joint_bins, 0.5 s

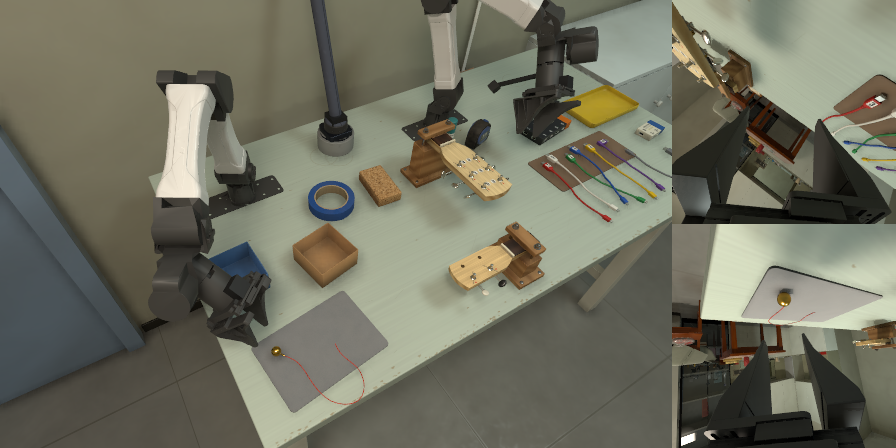R joints -30 18 100 41 45 -65, 459 -421 78, 57 49 -66, -68 73 -4, 40. L joints -33 -16 123 50 50 -15, 319 347 135, 61 -38 -70, 1 89 -46, 75. Camera 840 -488 796, -56 33 -76, 50 87 1

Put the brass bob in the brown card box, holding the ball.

131 134 124 126 128 129 136 128 128 128 128 128 128 255
